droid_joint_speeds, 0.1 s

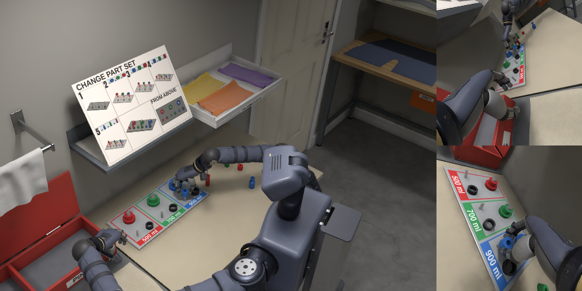R joints 57 54 -59 108 58 -64 26, 562 -208 67, 1 1 -100, 91 41 1, 22, tips 15 26 124, 24 61 126, 7 64 126, -10 43 56, -22 42 51. L joints 79 54 -81 81 130 -62 -67, 573 213 117, 4 -25 -97, -15 95 -26, 50, tips 15 -14 124, 23 -79 125, 6 -80 125, -10 -40 66, -21 -39 59. Torso joints 620. Base. Camera -209 986 1431, 36 -70 -62, -87 -49 4

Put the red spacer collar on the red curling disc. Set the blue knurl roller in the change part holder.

[-0.03, -0.01, -0.01, -0.02, -0.03, 0.03, 0.00, 0.93, 0.000, 0.000, 0.000, 0.000, 0.000, 0.000, 0.000, 0.000, 0.000, 0.000, 0.000, 0.000, 0.000, 0.000, 0.000, 0.00, 0.00, 0.00, 0.00, 0.00, 0.00, 0.00, 0.47, 0.000, 0.000, 0.000, 0.000, 0.000, 0.000, 0.000, 0.000, 0.000, 0.000, 0.000, 0.000, 0.000, 0.000, 0.000, 0.000, 0.000, 0.000, 0.00]
